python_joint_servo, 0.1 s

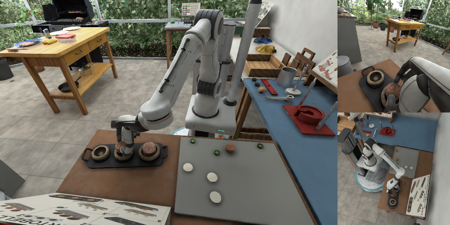R joints 16 16 104 -71 84 127, 534 -322 61, 28 -31 -91, -75 -66 0, 25, tips 24 34 155, 24 96 157, 9 64 89, -14 61 80, -31 60 72. Torso joints 340. Camera 890 -6 580, -75 -22 -63, -25 97 -3
arm.servo_j([0.277, 0.273, 1.819, -1.238, 1.472, 2.216])
arm.gripper.move(0.025)
arm.move_thumb(0.024, 0.034, 0.155)
arm.move_index(0.024, 0.096, 0.157)
arm.move_middle(0.009, 0.064, 0.089)
arm.move_ring(-0.014, 0.061, 0.080)
arm.move_little(-0.031, 0.060, 0.072)
torso.move(0.340)

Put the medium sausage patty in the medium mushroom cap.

arm.servo_j([0.273, 0.274, 1.823, -1.243, 1.472, 2.225])
arm.gripper.move(0.010)
arm.move_thumb(0.025, 0.040, 0.153)
arm.move_index(0.025, 0.090, 0.155)
arm.move_middle(0.009, 0.064, 0.090)
arm.move_ring(-0.014, 0.061, 0.079)
arm.move_little(-0.030, 0.059, 0.073)
